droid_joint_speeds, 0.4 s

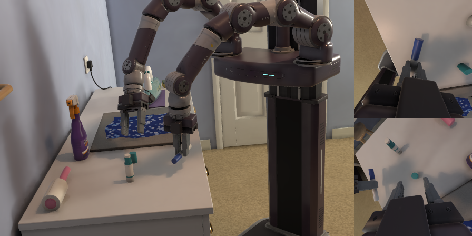R joints 10 38 34 77 76 24 -96, 581 -188 101, 44 33 -84, 33 -92 -19, 54. L joints -20 60 18 57 5 45 39, 541 -4 54, -2 -6 -100, 38 -92 4, 16. Torso joints 782. Camera 1481 937 608, -67 -67 -32, -69 72 -8

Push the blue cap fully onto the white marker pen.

[0.02, -0.13, 0.71, -0.55, 0.69, 0.09, -1.21, 0.43, 0.07, 0.41, -0.16, -0.35, 0.01, 0.21, 0.25, 1.00, 0.000]
